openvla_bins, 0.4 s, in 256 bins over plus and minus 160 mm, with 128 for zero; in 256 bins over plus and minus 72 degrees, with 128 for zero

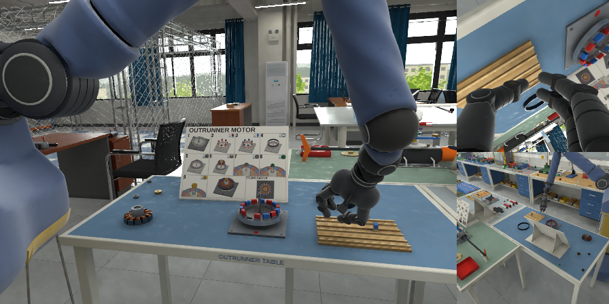R 291 163 819, -3 59 81, -74 -56 38, 13, tips 0 -18 177, 15 18 178, -15 17 178. Base. Camera 441, -4 -97 -23

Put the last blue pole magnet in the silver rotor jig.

206 122 147 128 133 129 23 128 128 128 128 128 128 128 128 128 128 128 128
